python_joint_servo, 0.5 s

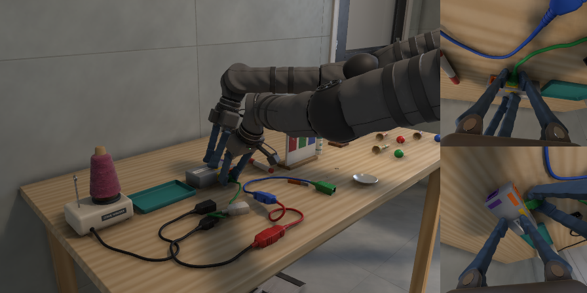R joints 64 8 -43 34 75 -86 -5, 766 -144 817, 25 23 -94, -69 73 0, 30. L joints 66 -6 -83 46 67 -66 55, 698 -118 785, 44 -18 -88, 39 92 1, 23. Camera 290 784 1218, 41 -85 -32, -90 -43 -2
right.servo_j([1.120, 0.137, -0.746, 0.597, 1.317, -1.496, -0.084])
right.gripper.move(0.030)
left.servo_j([1.153, -0.108, -1.456, 0.809, 1.176, -1.153, 0.955])
left.gripper.move(0.023)

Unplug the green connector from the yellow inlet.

right.servo_j([1.114, 0.125, -0.750, 0.555, 1.304, -1.455, -0.118])
left.servo_j([1.145, -0.012, -1.490, 1.011, 1.172, -1.217, 1.075])
left.gripper.move(0.000)
